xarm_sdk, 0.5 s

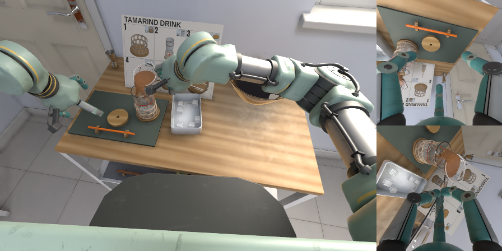R 531 90 237, 56 40 -73, 77 8 63, 0, tips 0 -5 145, 11 6 145, -5 3 145. L 451 347 199, 42 3 -90, -53 82 -22, 100, tips 0 58 147, 50 -29 147, -50 -29 147. Base. Head 3 56. Camera 97 6 628, 56 3 -83, 5 -100 0
right.set_servo_cartesian([531.5, 89.8, 237.2, 139.0, -15.3, 108.9])
right.set_gripper_position(0)
right.move_thumb(0.0, -5.0, 144.8)
right.move_index(11.4, 6.5, 145.0)
right.move_middle(-4.7, 3.1, 145.1)
left.set_servo_cartesian([450.5, 347.0, 198.6, -166.4, 21.4, -141.8])
left.set_gripper_position(598)
left.move_thumb(0.0, 58.0, 146.8)
left.move_index(50.0, -29.0, 146.9)
left.move_middle(-50.3, -29.1, 146.9)
base.move(0.0, 0.0, 0.0)
head.move(2.8, 55.7)

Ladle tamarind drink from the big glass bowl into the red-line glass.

right.set_servo_cartesian([518.2, 95.6, 232.2, 129.1, -5.7, 110.7])
right.set_gripper_position(232)
right.move_thumb(0.0, 22.8, 122.9)
right.move_index(-22.6, -13.4, 113.1)
right.move_middle(29.1, -16.8, 110.2)
left.set_servo_cartesian([450.5, 347.0, 198.5, -166.5, 21.4, -141.8])
left.move_thumb(0.0, 58.2, 146.8)
left.move_index(49.8, -28.7, 146.8)
left.move_middle(-50.7, -29.0, 146.6)
base.move(0.1, -0.1, 0.0)
